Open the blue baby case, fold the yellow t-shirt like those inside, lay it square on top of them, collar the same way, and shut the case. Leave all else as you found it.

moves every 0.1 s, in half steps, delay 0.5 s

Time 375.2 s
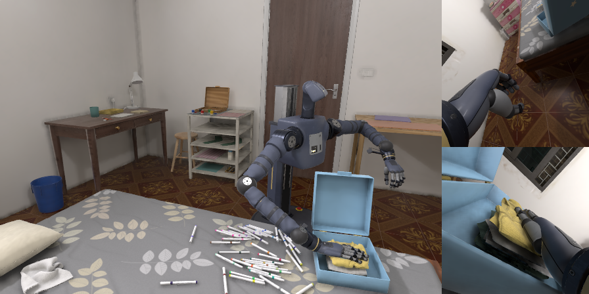C516 R628702495545589489586454480030t557603574i527644597m504654602r482645597l461623585e531635547 L736658603499600491502509600034t515477624i521429625m504428625r487428622l472426609e740598710

R500476500502502501500t499500500m500501500e491484498
R500474500i500501499
R499474502
R498474499500500503500
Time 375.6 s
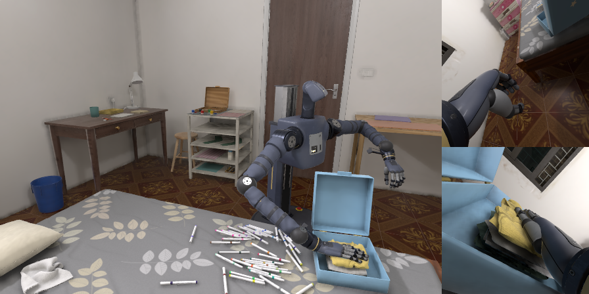C516 R628701495545589489586454480029t556604575i527643597m504653602r482645597l461623585e531635547 L736658603499600491502509600034t515477624i521429625m504428625r487428622l472426609e740598710

R498474499
R497468497500500506500m500500499
R497460497502500510500
R494448495502502513500m500500499
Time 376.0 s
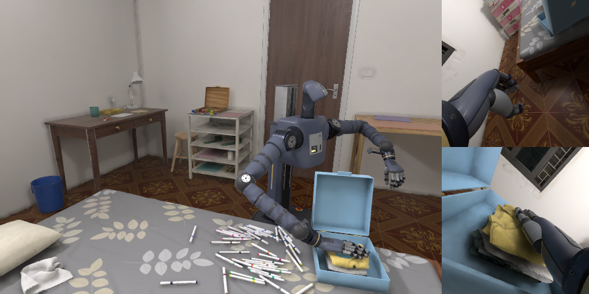C516 R628695495544589490587455479030t555603575i527643597m504654602r482645597l461623585e529630546 L736658603499600491502509600034t515477624i521429625m504428625r487428622l472426609e740598710

R493440496507508514500
R490438496507514514500
R490444494505516512500
R491450495506516511500m500500501
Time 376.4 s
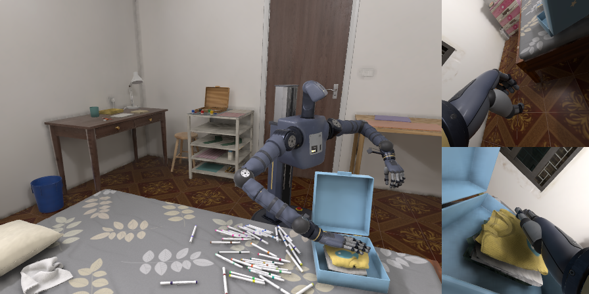C516 R627689494540591490589459478030t555603575i527644597m504653602r482645597l461623585e527621542 L736658603499600491502509600034t515477624i521429625m504428625r487428622l472426609e740598710

R490448494508518512500
R487442491508522515500
R482436487508524515500
R481434486508524515500
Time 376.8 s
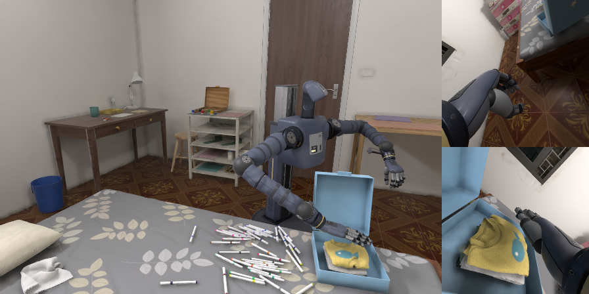C516 R625676493530595490590469470030t555603575i527644597m504653601r482645597l461623585e525604537 L736658603499600491502509600034t515477624i521429625m504428625r487428622l472426609e740598710

R482438487508522515500
R485446487507520514500
R486458488504516511500
R491470492503512508500
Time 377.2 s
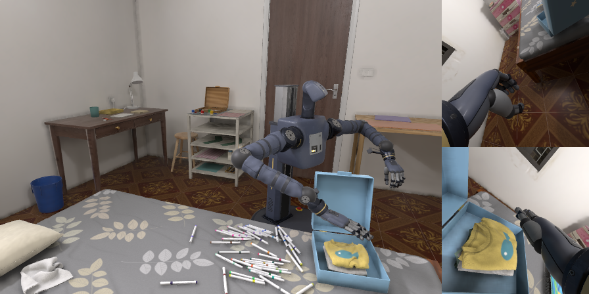C516 R621664491518598492587480455030t555603575i527644597m504653602r482645597l461623585e523597539 L736658603499600491502509600034t515477624i521429625m504428625r487428622l472426609e740598710

R494482498
R498492499502502501500
hold
hold
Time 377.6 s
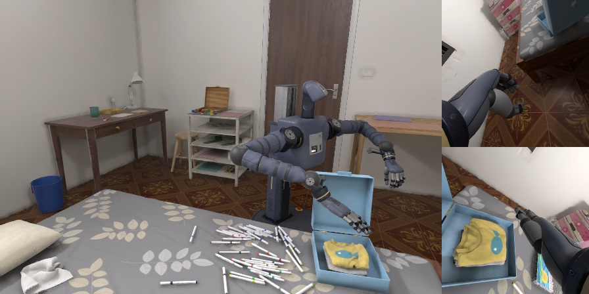C516 R617653489507600495580491441030t555603575i527644597m504653602r482645597l461623585e522595539 L736658603499600491502509600034t515477624i521429625m504428625r487428622l472426609e740598710

hold
Rt505498501i500498503m500499500
Rt520479513i498489512m500493507r501497503l500500501
Rt520450531i496480518m500478516r502488512l501498504
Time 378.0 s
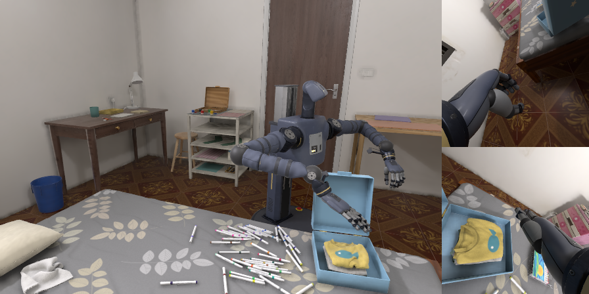C516 R616650488505600496579493439030t555603575i527644597m504653602r482645597l461623585e523595539 L736658603499600491502509600034t515477624i521429625m504428625r487428622l472426609e740598710

Rt496423544i495472520m500466518r504478517l505491510
Rt452411537i496474516m500463515r504472518l509485515
Rt446434519i498482509m500476507r503482510l508489510
Rt458461502r501484507l505494504
Rt482483497l503497502
Rt491493498m500499500l502497502
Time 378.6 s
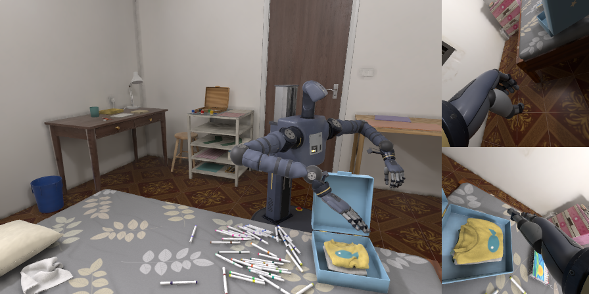C516 R616650488505600496579493439040t573583588i525633608m504644611r483641602l461623586e523595539 L736658603499600491502509600034t515477624i521429625m504428625r487428622l472426609e740598710

Rm500499500l501499501
R500496503500502500500l501498501
R503488505500506500500
R506474511498510499500
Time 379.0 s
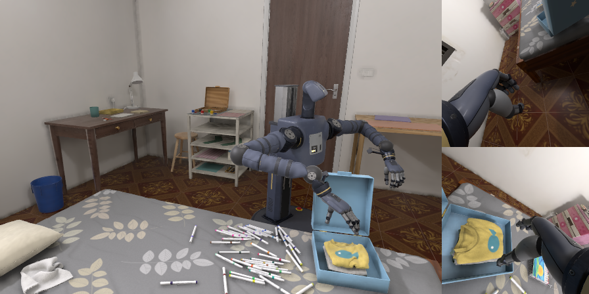C516 R616650488505600496579493439096t521492624i521606624m504607625r487611621l470607600e523595539 L736658603499600491502509600034t515477624i521429625m504428625r487428622l472426609e740598710

R511462518498514499500
R514454523498520499500
R516448527498524499500
R519446530498524499500
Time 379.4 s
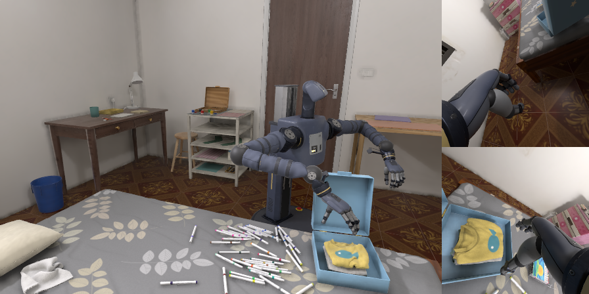C516 R616650489505600496578493438096t515488623i521606624m504607625r487607622l472605602e523595539 L736658603499600491502509600034t515477624i521429625m504428625r487428622l472426609e740598710

R519446533498524499500
R519448533498526499500
R521450534498526499500
R521450534498524499500
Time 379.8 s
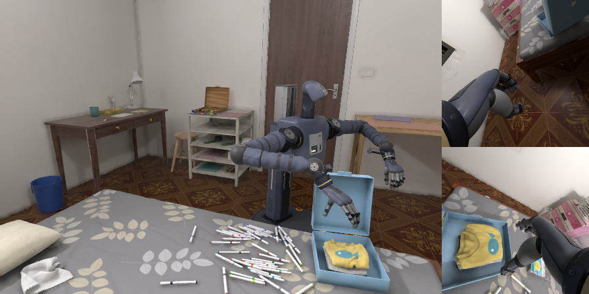C516 R619642493506600494570492429096t515488623i521606624m504606625r487607622l472604602e523594539 L736658603499600491502509600034t515477624i521429625m504428625r487428622l472426609e740598710

R521450537497524500500e551514460
R519450538497526500500e564514455
R521448540496526499500
R521448543494524500500
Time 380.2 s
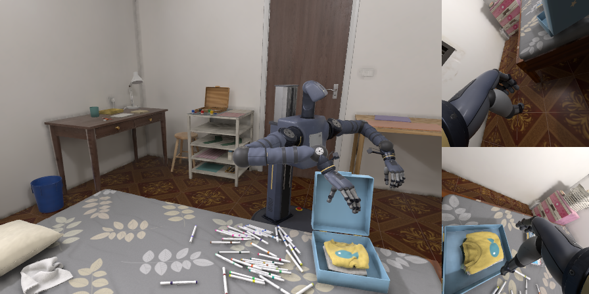C516 R622631498506600492557490418096t515488623i521606624m504606625r487607622l472604602e526597536 L736658603499600491502509600034t515477624i521429625m504428625r487428622l472426609e740598710

R521450543494524500500e586482456
R521458543496522499500e567438469
R519466538497520500500e543406482 Le500500500
R515472534497518500500e534394495
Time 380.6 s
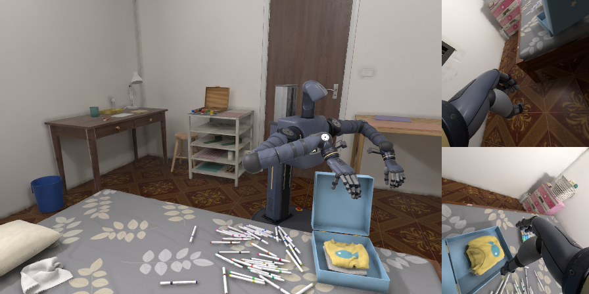C516 R627619507505599488537487408096t515488623i521606624m504606625r487607622l472604602e541601525 L736658603499600492502509600034t515477624i521429625m504428625r487428622l472426609e740598710

R518478537497518500500e534386503
R520482544496522499500e546378511
R523488552493524499500e566378518
R526494558492524501500e581384526
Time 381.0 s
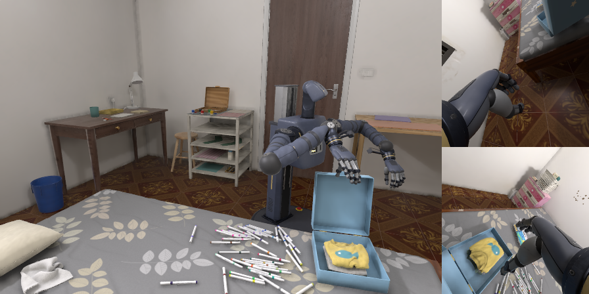C516 R631609516504598483521482404096t515488623i521606624m504606625r487607622l472604602e555590518 L736658603499600492502508600034t515477624i521429625m504428625r487428622l472426609e740598710

R530500563493522502500e594394535
R530500566493522502500e602406544
R528500565492520501500e601420549
R525500559492520501500e593434555
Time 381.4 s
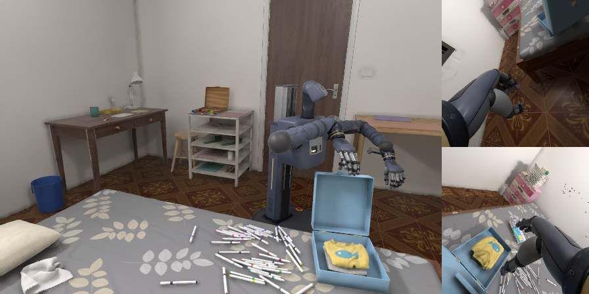C516 R635605525501598479506479402096t515488623i521606624m504606625r487607622l472604602e566565520 L736658603499600492502508600034t515477624i521429625m504428625r487428622l472426609e740598710

R520514550492518501500e583444557
R515534540494512500500e573454559
R510552528496506502500e566464555
R505562515497504500500e557474550
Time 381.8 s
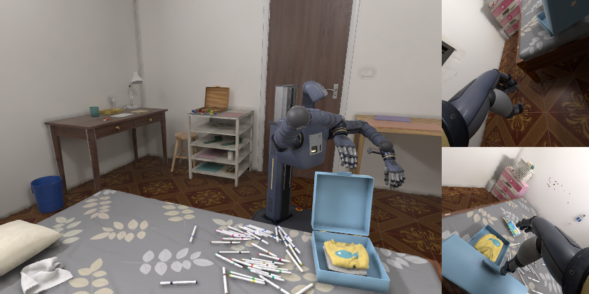C516 R641604538496596473490473404096t515488623i521606624m504606625r487607622l472604602e587544529 L736658603499600492502508600034t515477624i521429625m504428625r487428622l472426609e740598710

R502560504e548492534
R500554497e537510509
R497544495
R497532495
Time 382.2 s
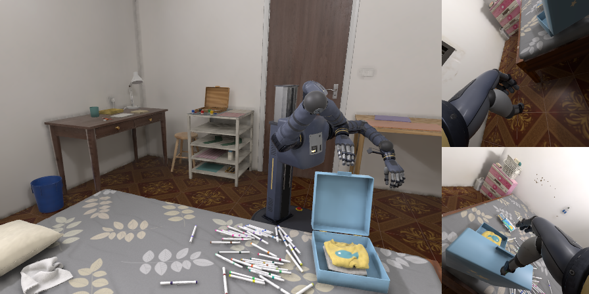C516 R645608547493594468480467408096t515488623i521606624m504606625r487607622l472604602e600536539 L736658603499600491502509600034t515477624i521429625m504428625r487428622l472426609e740598710

R500518497
hold
hold
R498500499i500498501m500499500r500499500l500499501
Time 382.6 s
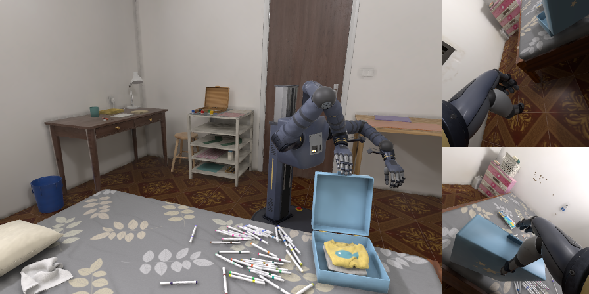C516 R645622548492594467478466409096t515488623i521606624m504606625r487607622l472604602e613535545 L736658603499600491502509600034t515477624i521429625m504428625r487428622l472426609e740598710

R498498496t500502500i500497501m500498500r500498500l499501500
R498498493t500504501i500496501m500496500r500496500l500498502
R498496490t500503501i500498501
R498496487t500503501i500498500m500496500r500498500
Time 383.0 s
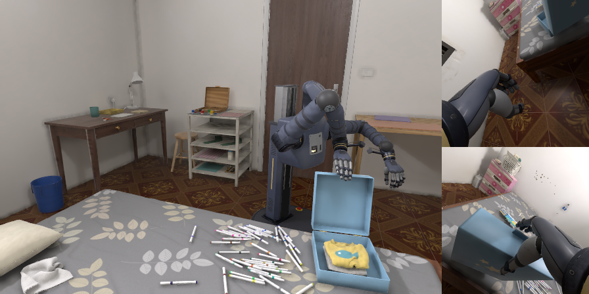C516 R645625548492594467478466409096t515488623i521606624m504606625r487607622l472604602e614536545 L736658603499600491502509600034t515477624i521429625m504428625r487428622l472426609e740598710

R496496489t500506501i500497501m500499500r500494500l500495503
R496496489t500508502i500496501
R496494489t500507501
R496492486499500502500i500498500l500498501
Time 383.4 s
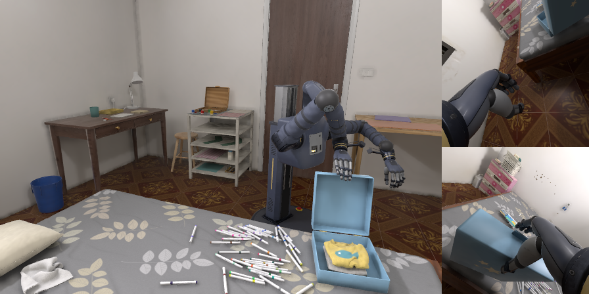C516 R645625547492594467478466409096t515491624i521602625m504603625r487603622l472603603e613536544 L736658603499600491502509600034t515477624i521429625m504428625r487428622l472426609e740598710

R496490483t500503500
R496490480r500499500
R495492482t500502500i500499500m500499500r500498500
R495492482l500499500
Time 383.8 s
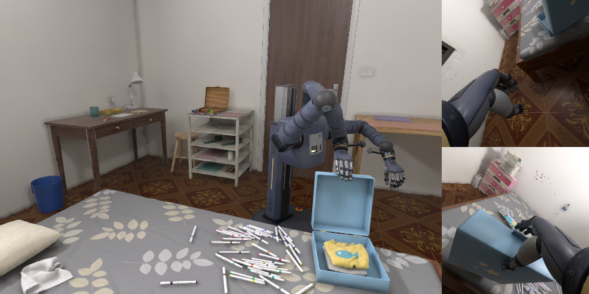C516 R644624544492594467478466409088t515497625i521598626m504602625r487597622l472598606e610536543 L736658603499600491502509600034t515477624i521429625m504428625r487428622l472426609e740598710

R496492480t500502500i500499500
R496492480i500499500m500499500r500499500l500499500
R494494479t500502500i500499500m500498500
R494494479501500498500
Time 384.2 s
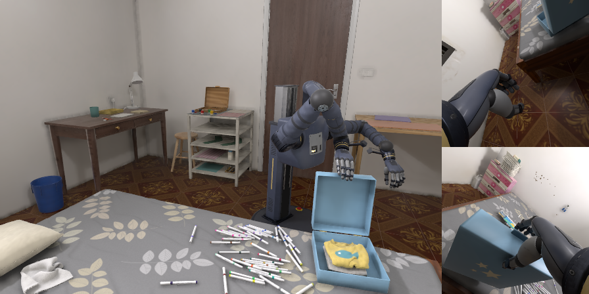C516 R643622540492594467478466409084t515500625i521597626m504602625r487596622l472597606e606535541 L736658603499600491502509600034t515477624i521429625m504428625r487428622l472426609e740598710

R494494479t500502500i500499500r500499500l500500501
R494494479m500499500r500498500l500499501
R496496480503500500500t500502500i500499500
R495498482m500499500
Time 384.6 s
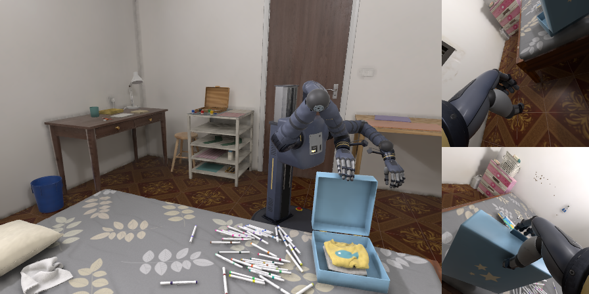C516 R642620536492594467478466409082t515501625i521595626m504600625r487595622l472595606e601535540 L736658603499600491502509600034t515477624i521429625m504428625r487428622l472426609e740598710

R496498483503500500500t500502500i500499500m500499500
R496498486503500500500t500501500m500499500r500499500l500499500
R496500489503500500500t500502500i500499500m500499500
R496500489504500498500t500501500m500499500r500499500l500499500
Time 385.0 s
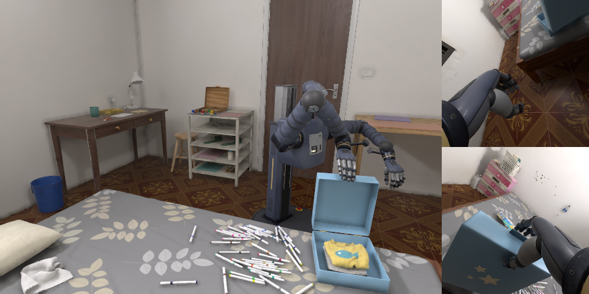C516 R641619532492594467478467408079t515502625i521594626m504599625r487594622l472595607e597535538 L736658603499600491502509600034t515477624i521429625m504428625r487428622l472426609e740598710

R498500490t500502500i500499500m500499500r500499500
R498498493i500499500m500499500r500499500
Ri500499500m500499500r500499500l500499501
Rt500502500i500499500m500498500r500499500
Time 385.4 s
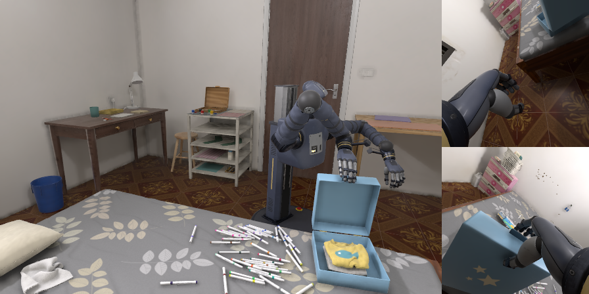C516 R641619529492595470478469407076t515504625i521593626m504598625r487592622l472593608e591536536 L736658603499600491502509600034t515477624i521429625m504428625r487428622l472426609e740598710

Rt500501500m500499500r500499500
Rt500501500i500499500m500499500r500499500
Rt500502500i500498500m500499500r500498500l501499500
hold
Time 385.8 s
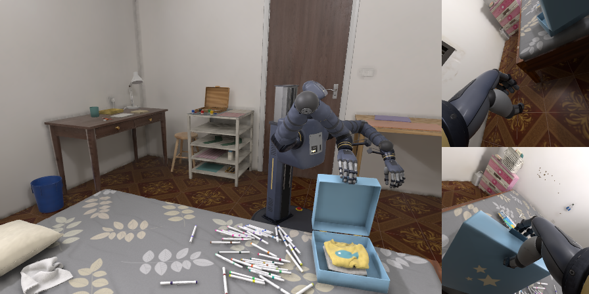C516 R640619527493596472478471407074t515505625i521592626m504597625r487591622l472593608e589537535 L736658603499600491502509600034t515477624i521429625m504428625r487428622l472426609e740598710

Rm500499500
Rt500502500i500499500m500498500r500499500l500499500
hold
Ri500499500r500499500
Rt500502499i500498499m500499500r500498500l500499501
hold
Rt500503500i500498500m500498500r500498500l500498501
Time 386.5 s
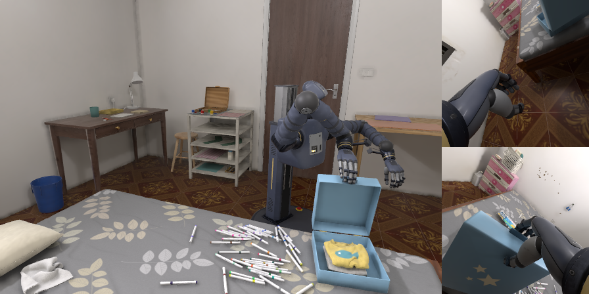C516 R640619527493596472478471407069t515508625i521589626m504593625r487589622l473590608e589537535 L736658603499600491502509600034t515477624i521429625m504428625r487428622l472426609e740598710

R500500500t500505500i500497500m500496500r500496500l500496500
Rr500499500
R500500500501500498500t500505500
R498500493504500498500t500506500i500497500m500498500l500499500
R495500485504500498500
R494502476507500498500
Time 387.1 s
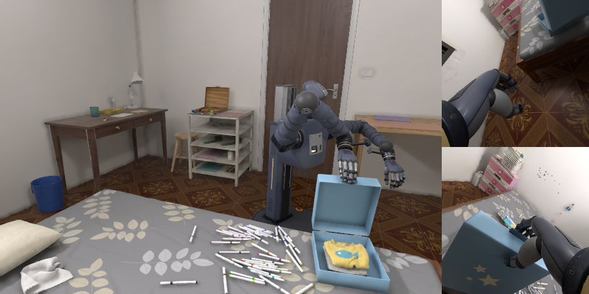C516 R640619527493596472478471407066t515508625i521587625m504592625r487588622l473588609e589537535 L736658603499600491502509600034t515477624i521429625m504428625r487428622l472426609e740598710

R492502469510500498500
R489504461514500496500
R489506455517500496500
R487508451517500496500e442548473
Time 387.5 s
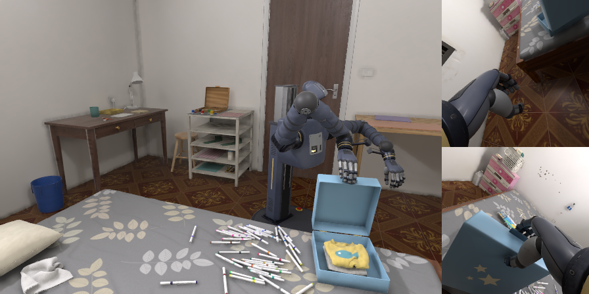C516 R640619526494596474478473406063t515509625i520586625m504588625r487587622l473585609e586538534 L736658603499600491502509600034t515477624i521429625m504428625r487428622l472426609e740598710

R487512448517500496500e441560467
R487514448517500496500e446562471
R487516448517500496500e453558478
R487518451517500496500e461550484
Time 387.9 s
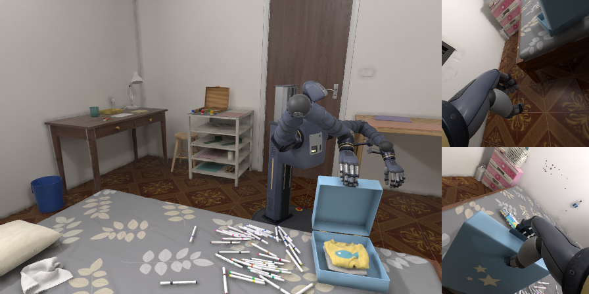C516 R638620520496598482477482404063t515509625i521586625m504588625r487588622l473584609e576542531 L736658603499600491502509600034t515477624i521429625m504428625r487428622l472426609e740598710

R487520451518502495500e465544488
R487524451517502496500
R487526451515500495500
R487528454515500495500
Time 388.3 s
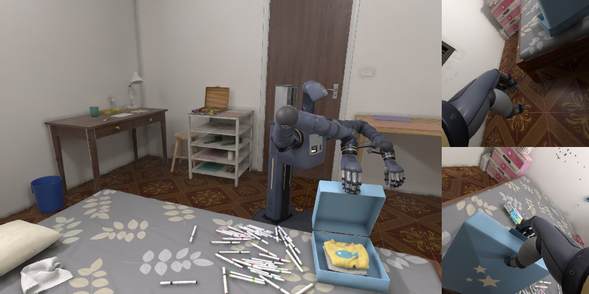C516 R636622509499600496477496403063t516509625i521586625m504588625r488588622l473584609e564555525 L736658603499600491502509600034t515477624i521429625m504428625r487428622l472426609e740598710

R487528457517500496500
R489532458517500496500
R489534458515502495500t500505500i500497500
R487536460512502495500t500502500i500499500r500499500
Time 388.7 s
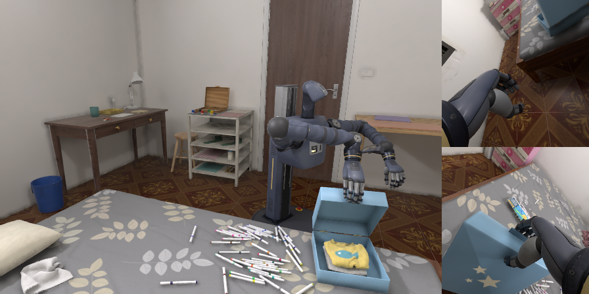C516 R634626499502599511477511403063t516509625i521587625m504588625r488588622l473584609e558563523 L736658603499600491502509600034t515477624i521429625m504428625r487428622l472426609e740598710

R489538461512500495500t500499500i500501500r500501500
R491540465512500495500t500501500i499500500
R492540466512502495500t500501500m500501500l500501500
R492540469512502495500i500499500
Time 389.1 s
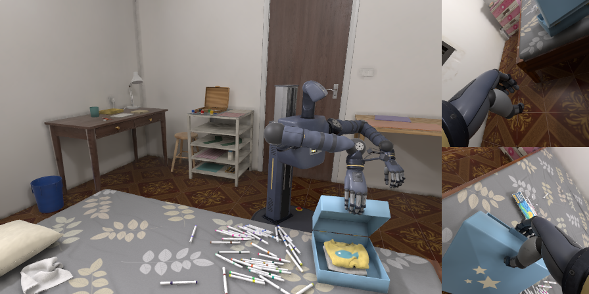C516 R632631491506597523478524406064t516509624i521587625m504588625r488588622l473584609e556567522 L736658603499600491502509600034t515477624i521429625m504428625r487428622l472426609e740598710

R494542471514500496500t500501500m500502500l500502500
R494542471514500496500t499501500i500499500m500501500r500501500l500501500
R494544473512502495500i499499500m500501500l500501500
R494546476512502495500m500499500
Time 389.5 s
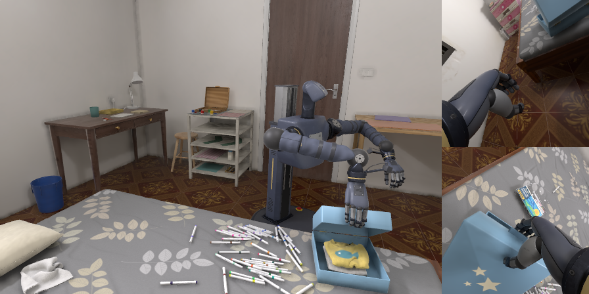C516 R629640482511593536479537410067t516506624i521589625m504588625r488589622l473584609e556573520 L736658603499600491502509600034t515477624i521429625m504428625r487428622l472426609e740598710

R496546478514502496500t499501501i499499501m500501500r500501500l500501500
R497546479514502496500m500501500
R499544483512500495500t499501501i500499500r500501500l500501500
R499542486511500496500
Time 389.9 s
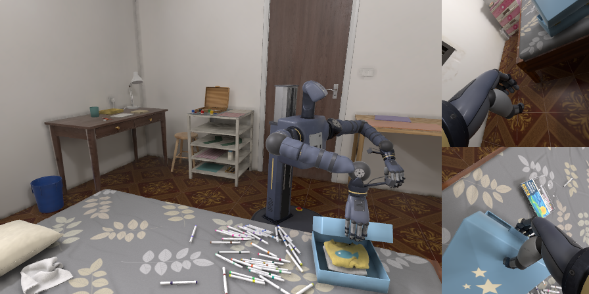C516 R628648476514588546480548415069t516505624i521590625m504590625r488590622l473586609e559578518 L736658603499600491502509600034t515477624i521429625m504428625r487428622l472426609e740598710

R499540489511502496500t499500500l500505498
R499536492508502497500i499497500l500504499
R500532494508500497500t499500500i499497501m500501500l500504499
R501528496507500498500
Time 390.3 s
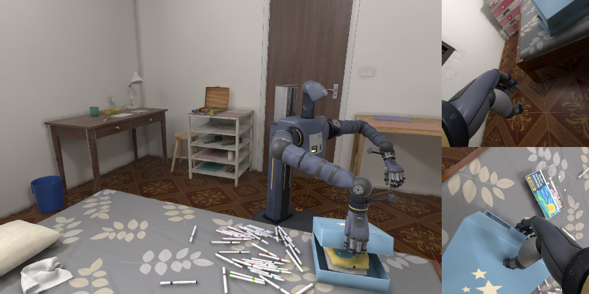C516 R626658471518581555481558421073t516504625i521592626m504591625r488592622l472588609e564584516 L736658603499600491502509600034t515477624i521429625m504428625r487428622l472426609e740598710

R503526497507502498500t499501500l500501500
R504522498
R504518501504500498500t500503500i500498500m500499500l500496501
R504514501t500506500i500497500m500498500
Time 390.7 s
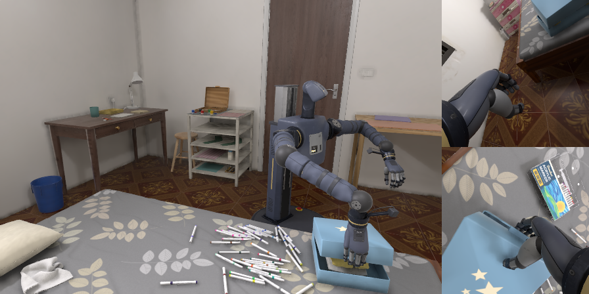C516 R626665468521576562482565426075t515502625i521593625m504591625r488593622l472592608e569590515 L736658603499600491502509600034t515477624i521429625m504428625r487428622l472426609e740598710

R504510501503500500500
R505506504
Rt500504501i500498500
Rt501503501m500499500r499500500
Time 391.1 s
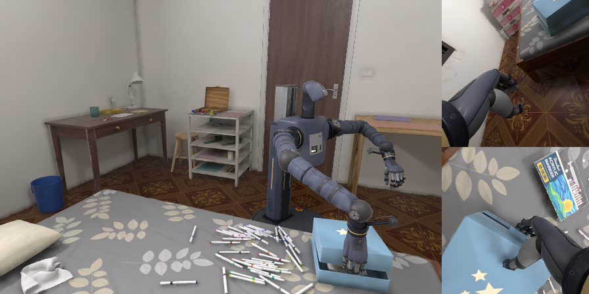C516 R625670467523572565483569430077t515501624i521593626m504592625r488593622l472592608e572594514 L736658603499600491502509600034t515477624i521429625m504428625r487428622l472426609e740598710

Rt500502501
R506502502t500501500i500499500r500500499l500503499
R507504501m500499500r501500500l500501500
R508504499502498501500t500500499i500501500m500501500
